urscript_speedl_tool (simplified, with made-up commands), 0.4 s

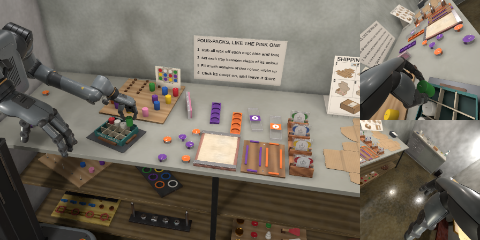R -324 506 635, 0 100 0, 98 0 -19, 96, tips 17 -13 122, 29 106 123, 6 107 125, -18 107 121. L -274 977 1396, 0 100 1, -96 0 -26, 17, tips 16 -22 124, 25 -67 125, 6 -45 63, -14 -43 56. Base. Camera 1883, -2 58 81, 100 3 0

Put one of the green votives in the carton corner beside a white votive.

right: speedl(in_tool([0.000, 0.000, 0.000, 0.00, 0.00, 0.00]), a=5)
right: rq_move(0)
right: set_thumb([0.000, 0.000, 0.000])
right: set_index([0.000, 0.000, 0.000])
right: set_middle([0.000, 0.000, 0.000])
right: set_ring([0.000, 0.000, 0.000])
left: speedl(in_tool([0.000, 0.002, 0.041, 0.00, 0.00, 0.00]), a=5)
left: rq_move(249)
left: set_thumb([0.000, 0.000, 0.000])
left: set_index([0.000, 0.000, 0.000])
left: set_middle([0.000, 0.000, 0.000])
left: set_ring([0.000, 0.000, 0.000])
set_base([0.000, 0.000, 0.000])
